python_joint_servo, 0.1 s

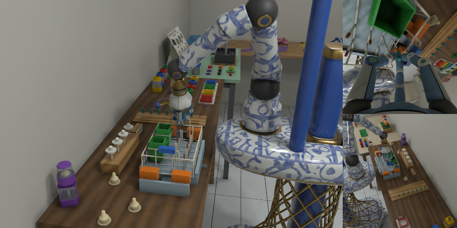R joints -87 31 -71 130 11 46 96, 364 55 146, 1 -37 -93, 5 -93 37, 6, tips 0 -16 147, 9 6 147, -6 3 147. Torso joints 584. Base. Camera 121 1182 686, 23 -88 -41, -97 -24 -1
arm.servo_j([-1.515, 0.533, -1.247, 2.265, 0.187, 0.806, 1.674])
arm.gripper.move(0.006)
arm.move_thumb(0.000, -0.016, 0.147)
arm.move_index(0.009, 0.006, 0.147)
arm.move_middle(-0.006, 0.003, 0.147)
torso.move(0.584)
base.move(0.000, 0.000, 0.000)

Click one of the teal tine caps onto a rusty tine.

arm.servo_j([-1.509, 0.531, -1.241, 2.272, 0.193, 0.792, 1.669])
arm.gripper.move(0.000)
arm.move_thumb(0.000, -0.011, 0.145)
arm.move_index(0.004, 0.002, 0.144)
arm.move_middle(-0.001, 0.000, 0.144)
